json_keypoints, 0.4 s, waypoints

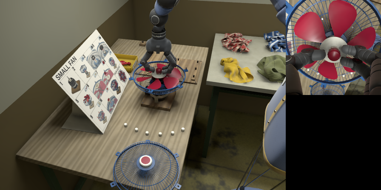R 662 -109 164, 1 0 -100, -96 -29 -1, 31, tips 0 -28 158, 15 26 160, -15 26 160. Base. Camera 316 779 782, 34 -70 -62, -91 -41 -4
{"arm": {"points": [661.8, -109.0, 284.1, 687.0, -101.1, 164.3, 637.8, -116.2, 164.0], "thumb": [0.0, -27.9, 158.5], "index": [15.2, 25.7, 159.8], "middle": [-15.2, 26.3, 159.6]}, "base": [0.0, 0.0, 0.000]}

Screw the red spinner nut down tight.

{"arm": {"points": [660.4, -107.8, 283.9, 673.1, -84.5, 164.1, 649.0, -130.0, 163.7], "thumb": [0.0, -27.8, 158.5], "index": [15.2, 25.3, 159.6], "middle": [-15.2, 26.4, 159.5]}, "base": [0.0, -0.5, 0.000]}
